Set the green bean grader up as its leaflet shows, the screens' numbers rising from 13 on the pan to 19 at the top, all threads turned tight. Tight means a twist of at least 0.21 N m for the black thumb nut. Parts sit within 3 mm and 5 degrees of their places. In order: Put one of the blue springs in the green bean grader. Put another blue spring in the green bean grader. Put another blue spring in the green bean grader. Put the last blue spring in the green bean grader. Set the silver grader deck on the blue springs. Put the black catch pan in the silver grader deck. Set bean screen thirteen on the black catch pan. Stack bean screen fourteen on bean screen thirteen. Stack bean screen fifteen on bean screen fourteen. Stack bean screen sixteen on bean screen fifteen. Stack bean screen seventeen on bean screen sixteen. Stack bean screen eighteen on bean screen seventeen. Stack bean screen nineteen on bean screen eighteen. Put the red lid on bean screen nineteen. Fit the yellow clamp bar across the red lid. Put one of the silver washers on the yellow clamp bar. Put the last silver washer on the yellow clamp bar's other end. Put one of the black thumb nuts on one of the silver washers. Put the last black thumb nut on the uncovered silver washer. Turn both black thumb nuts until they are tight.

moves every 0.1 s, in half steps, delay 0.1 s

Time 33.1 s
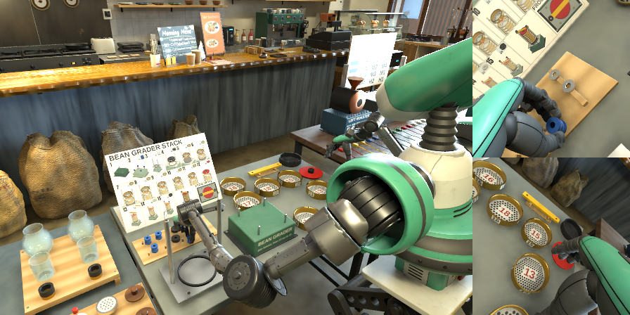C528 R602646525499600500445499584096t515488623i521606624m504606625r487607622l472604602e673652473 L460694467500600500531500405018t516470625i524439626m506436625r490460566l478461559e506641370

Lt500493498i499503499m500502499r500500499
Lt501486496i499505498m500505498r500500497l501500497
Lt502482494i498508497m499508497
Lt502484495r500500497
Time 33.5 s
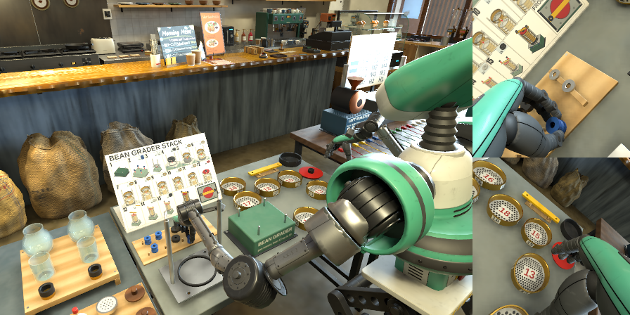C528 R602646525499600500445499584096t515488623i521606624m504606625r487607622l472604602e673652473 L460694467500600500531500405016t515469624i524440626m506436625r490460564l479461558e506641370

Lt501484495i498509497m500509497r500500497l501500498
Ll501500498
Lr500500497l500500498
L500498500r500500497l500500498
L500484500
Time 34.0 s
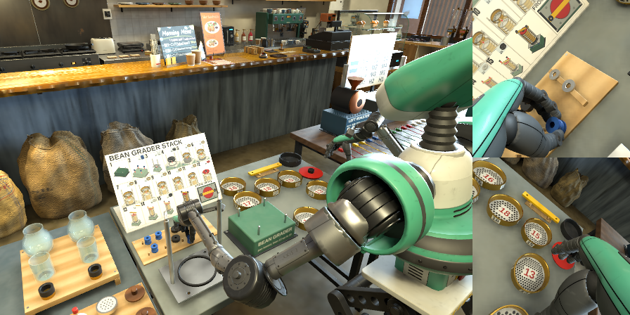C528 R602646525499600500445499584096t515488623i521606624m504606625r487607622l472604602e673652473 L460694467500600500531500405015t515468624i523440625m507437625r490460561l479461555e506641370

L500466500r500499497l500499498
L497452509500504500500
L496442518500508500500
L502426527500512500500m499509496r500499499l500499499
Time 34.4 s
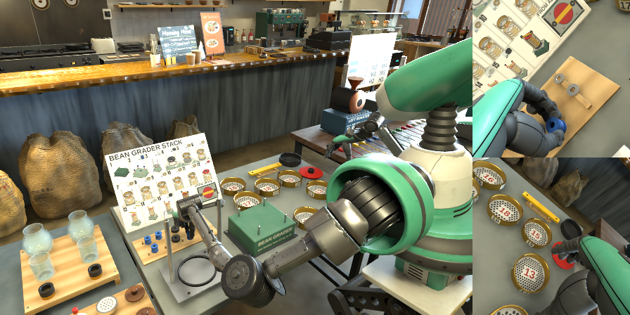C528 R602646525499600500445499584096t515488623i521606624m504606625r487607622l472604602e673652473 L460689467500600500530500405015t515468624i523440625m507437625r490459558l479460552e504639370

L510414530500514500500
L527406521500514500500
L544404509500512500500i499508497r499499499l500499499
L562412499500508497500
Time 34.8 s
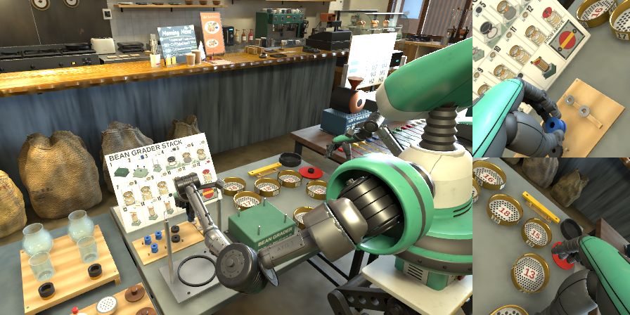C528 R602646525499600500445499584096t515488623i521606624m504606625r487607622l472604602e673652473 L462672473500600500521500402015t515468624i523440625m506437625r490459557l478459551e501635374

L575422492500504497500
L589442486
L597460483500496500500
L606480480499492499500
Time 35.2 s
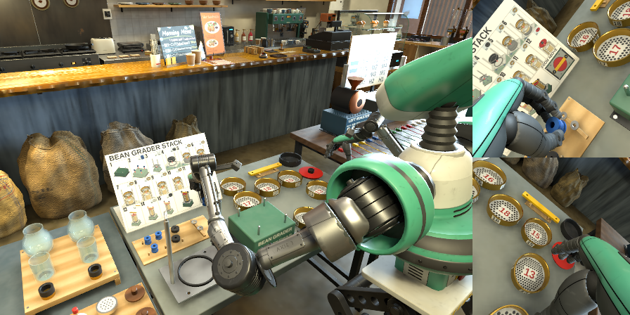C528 R602646525499600500445499584096t515488623i521606624m504606625r487607622l472604602e673652473 L477656471500600500517500401015t515468624i524441625m506437625r490458556l478458551e500632370

L606494478499490499500
L607508473499490499500
L603516469499490499500
L596522465499490499500
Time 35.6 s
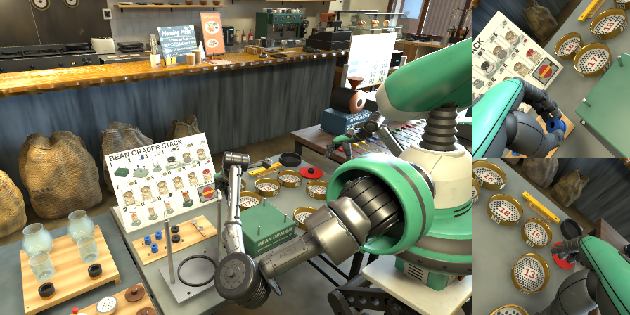C528 R602646525499600500445500584096t515488623i521606624m504606625r487607622l472604602e673652473 L499654467500600500524500403015t515468624i524441625m506437625r490458556l478458551e502634364

L584524462500490500500
L562518468
L539510477499496499500
L520506488499498499500
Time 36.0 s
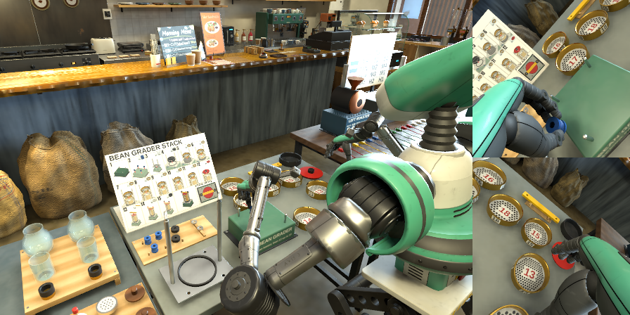C528 R602646525499600500445499584096t515488623i521606624m504606625r487607622l472604602e673652473 L516658460500600501530501405015t515468624i524441625m506437625r490458556l478458551e505637357

L510504496
hold
hold
hold
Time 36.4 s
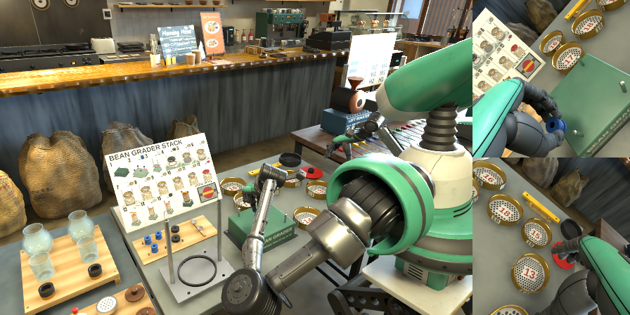C528 R602646525499600500445499584096t515488623i521606624m504606625r487607622l472604602e673652473 L519659458500600500531500405015t515468624i524441625m506437625r490458556l478458551e505637356

L504518499
L508536497500500503500
L510540496
L507534499
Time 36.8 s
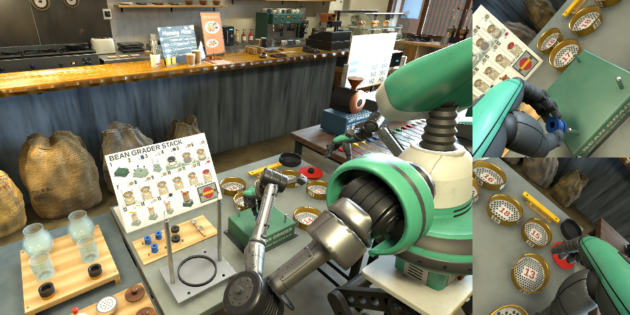C528 R602646525499600500445499584096t515488623i521606624m504606625r487607622l472604602e673652473 L520664457499600500531500405015t515468624i524441625m506437625r490458556l478458551e506638355

L504528499501500501500
L501526499
L499530499
L500538500
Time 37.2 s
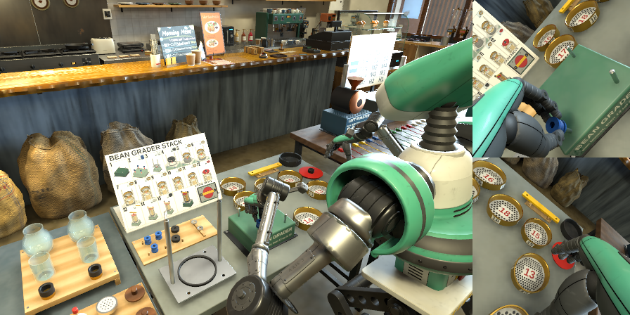C528 R602646525499600500445499584096t515488623i521606624m504606625r487607622l472604602e673652473 L521670457499600501531501405015t515468624i524441625m506437625r490458556l478458551e508639353

L500540500
L500534500
L500522500
L500510500
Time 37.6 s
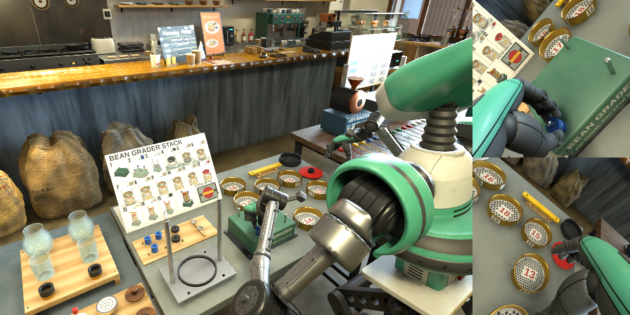C528 R602646525499600500445499584096t515488623i521606624m504606625r487607622l472604602e673652473 L521677457499600500531501405015t515468624i524441625m506437625r490458556l478458551e510640351

hold
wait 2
Lt500492498i499504499m500504498
Lt501500500i500501500m500501500
Lt500501500i500499500m500499500
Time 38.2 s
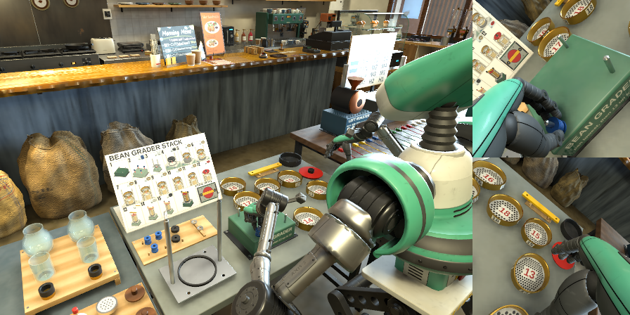C528 R602646525499600500445499584096t515488623i521606624m504606625r487607622l472604602e673652473 L521678457499600501531501405016t515469624i524440625m506437625r490458556l478458551e510641351

Lt500501500i500498500m500498500
Lt500501500i500498500m500498500
Lt500502500i500497500m500497500
Lt500507500i500491500m500493500r500500503l500502503
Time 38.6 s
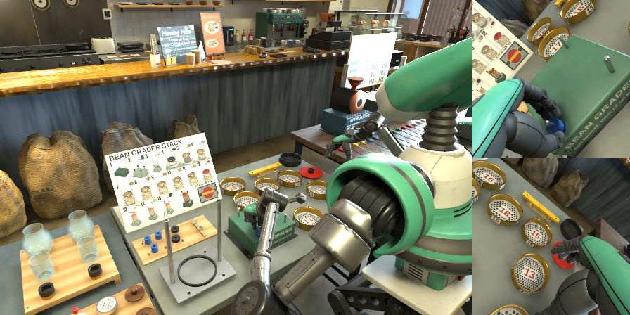C528 R602646525499600500445499584096t515488623i521606624m504606625r487607622l472604602e673652473 L521678457499600501531501405020t516471624i524438625m506434625r490458556l478458551e510641351

Lm500495500r500501504l500501503
Lr500502508l500501503
Ll501502504
hold
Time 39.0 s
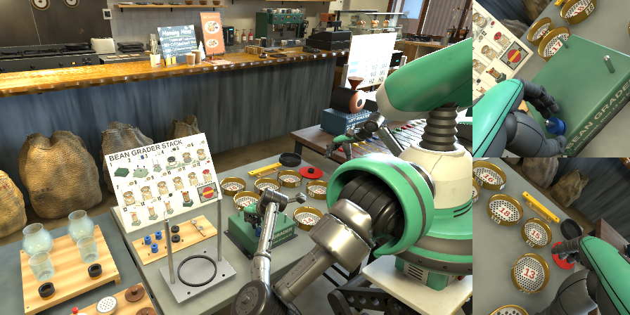C528 R602646525499600500445499584096t515488623i521606624m504606625r487607622l472604602e673652473 L521678457499600501531501405033t516477624i524430625m506429625r490460562l478459554e510641351

Lr500500502l501501503
L501490499r500500502
L501474499m501500500l501500502
L499454501t500502500i500498500m501498500l500500502
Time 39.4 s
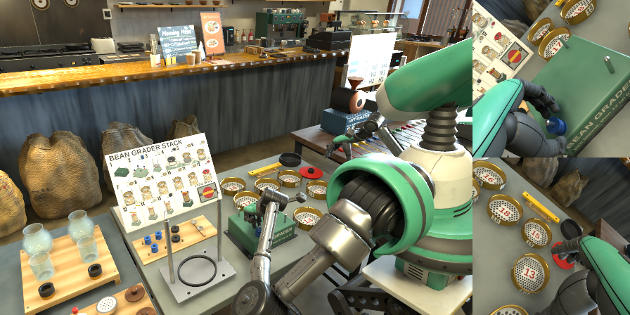C528 R602646525499600500445499584096t515488623i521606624m504606625r487607622l472604602e673652473 L521677457499600501531501405034t515478624i524429625m506429625r490460566l479461558e510641351

L493442504500498500500
L477440512500494500500l500500501
L458440520500490500500
L434446528500486500500
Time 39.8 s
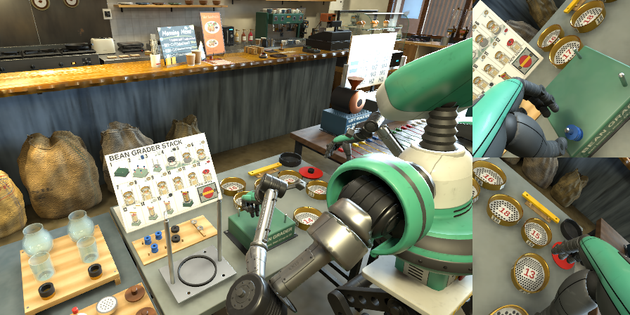C528 R602646525499600500445499584096t515488623i521606624m504606625r487607622l472604602e673652473 L518665459498600501534501406037t515479624i524427625m507427625r490460566l478461559e508639354

L415456532499482499500
L403464534499480499500
L398468529500480500500
L394472522501480501500
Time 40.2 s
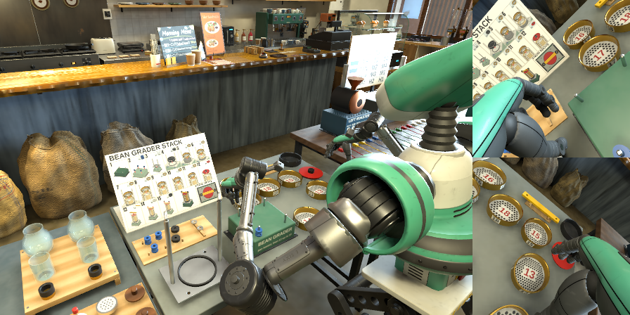C528 R602646525499600500445499584096t515488623i521606624m504606625r487607622l472604602e673652473 L500657466499600500545500411037t515479624i524427625m507427625r490460566l479461560e504638363

L393478515501482501500
L393490510500482500500
L391504505500482500500
L391520500501480501500
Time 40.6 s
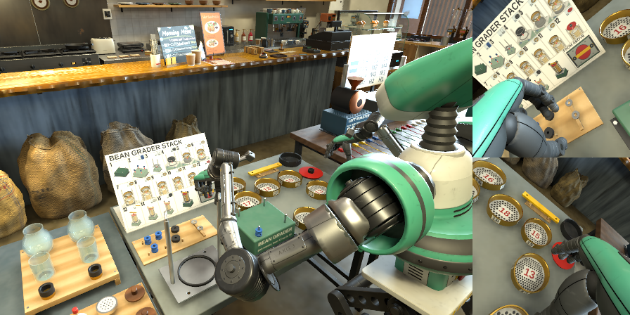C528 R602646525499600500445499584096t515488623i521606624m504606625r487607622l472604602e673652473 L477653469500600499557499418037t515479624i524427625m507427625r490460566l479461560e501635369

L395532496501480501500
L401544493501480501500
L405556494501480501500
L409564498501478501500
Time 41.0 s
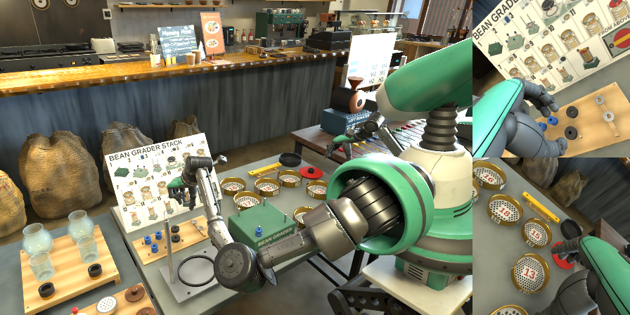C528 R602646525499600500445499584096t515488623i521606624m504606625r487607622l472604602e673652473 L456661468501600500568499426037t515479624i524427625m507427625r490460566l479461560e500634373

L414570502500476503500
L419574508500476503500
L428574514500476503500
L445562513500478503500
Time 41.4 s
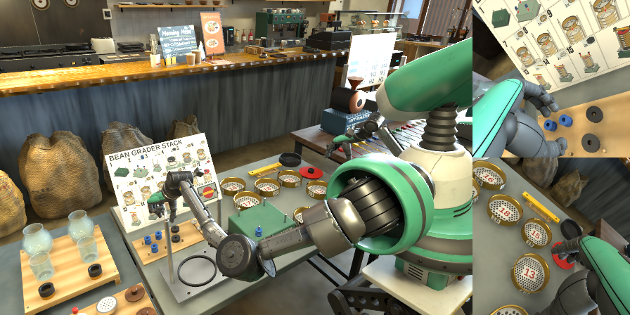C528 R602646525499600500445499584096t515488623i521606624m504606625r487607622l472604602e673652473 L438675469501600500579499438037t515479624i524427625m507427625r490460566l479461560e501634381

L463544512500484503500
L480526509500490503500
L490514504
L496506501
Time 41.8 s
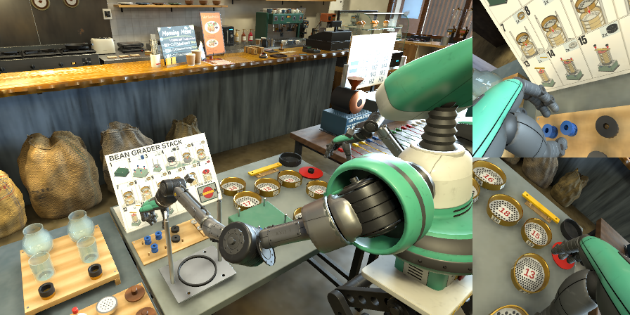C528 R602646525499600500445499584096t515488623i521606624m504606625r487607622l472604602e673652473 L431683472501600500585499447037t515479624i524427625m507427625r490460566l479461560e503633391

L499502501
hold
hold
L500512500
L499526501
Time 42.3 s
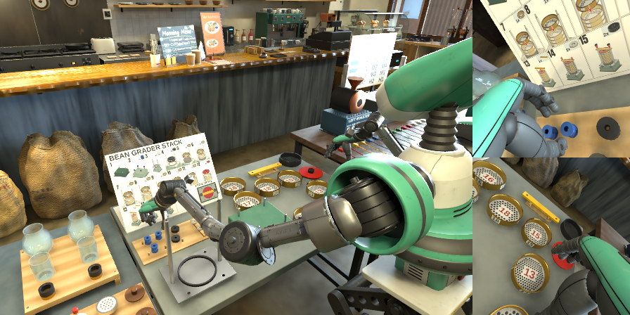C528 R602646525499600500445499584096t515488623i521606624m504606625r487607622l472604602e673652473 L431684472500600500585500447037t515479624i524427625m507427625r490460566l479461560e503633392

L497538503
L497538503
L499534501
L500528500
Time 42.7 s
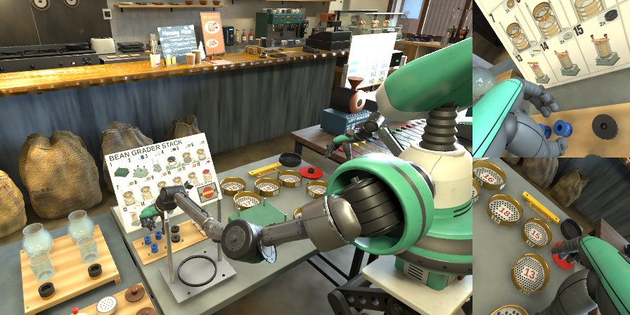C528 R602646525499600500445499584096t515488623i521606624m504606625r487607622l472604602e673652473 L430691472500600500585500447037t515479624i524427625m507427625r490460566l479461560e504634394

hold
L501504499
hold
Lt500497500i500503500m500503500
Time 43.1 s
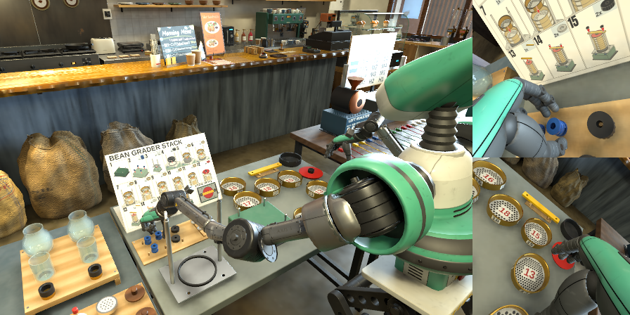C528 R602646525499600500445499584096t515488623i521606624m504606625r487607622l472604602e673652473 L430694473500600500585500447037t515479624i524427625m507427625r490460566l479461560e505634395

Lt500495500i500505500m500505500
Li500505500
Lt500496500i500505500m500505500
Lt500496500i500505500m500505500
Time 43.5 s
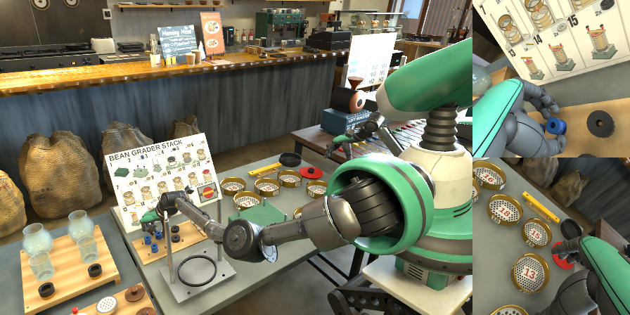C528 R602646525499600500445499584096t515488623i521606624m504606625r487607622l472604602e673652473 L430694472500600500585500447029t515475624i524432625m507431625r490460566l479461560e505634395

Lt499496500i500505500m500505500
Lt499496500i500506500m500505500
Lt500496500i500506500m500505500
Lt500501500i500506500m499500500
